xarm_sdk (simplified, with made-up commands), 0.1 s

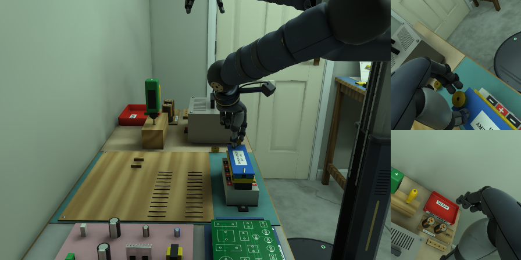R 485 -155 437, 0 0 -100, 100 0 0, 96, tips 15 -12 123, 21 106 124, 4 106 125, -13 107 122, -28 104 102. L 380 215 99, -1 0 -100, 28 96 0, 32, tips 15 -23 124, 23 -70 125, 6 -70 125, -10 -40 64, -22 -40 58. Base. Camera 443 1026 430, 6 -93 -35, -100 -6 1
right.set_servo_cartesian([484.6, -155.3, 436.8, -179.9, 0.0, 89.9])
right.set_gripper_position(850)
right.move_thumb(14.9, -12.0, 123.1)
right.move_index(21.1, 105.6, 124.2)
right.move_middle(3.9, 106.3, 125.3)
right.move_ring(-12.5, 106.7, 121.6)
right.move_little(-28.1, 104.4, 102.2)
left.set_servo_cartesian([379.8, 215.4, 99.3, 180.0, -0.6, 163.7])
left.set_gripper_position(282)
left.move_thumb(15.0, -23.4, 124.4)
left.move_index(23.3, -70.2, 125.0)
left.move_middle(6.3, -70.2, 125.4)
left.move_ring(-9.9, -40.3, 64.3)
left.move_little(-21.9, -40.0, 57.8)
base.move(0.0, 0.0, 0.0)

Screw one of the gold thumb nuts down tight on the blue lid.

right.set_servo_cartesian([484.4, -155.7, 436.7, -180.0, 0.0, 90.0])
left.set_servo_cartesian([379.1, 215.0, 99.4, 179.8, -0.1, 184.9])
left.set_gripper_position(278)
left.move_thumb(14.8, -23.5, 124.4)
left.move_index(23.3, -70.3, 124.9)
left.move_middle(6.3, -69.9, 125.4)
left.move_ring(-9.9, -40.5, 65.7)
left.move_little(-21.8, -40.0, 58.0)
